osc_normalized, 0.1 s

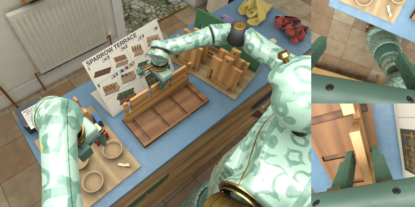R 545 -97 152, 0 0 -100, 99 -16 0, 26. L 403 360 402, 0 0 -100, 0 -100 0, 110. Base. Camera 111 406 1005, 37 -41 -83, -74 -67 0

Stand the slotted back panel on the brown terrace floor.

[0.000, 0.000, 0.000, 0.000, 0.000, 0.000, 0.28, 0.000, 0.000, 0.000, 0.000, 0.000, 0.000, -1.00, 0.000, 0.000, 0.000]
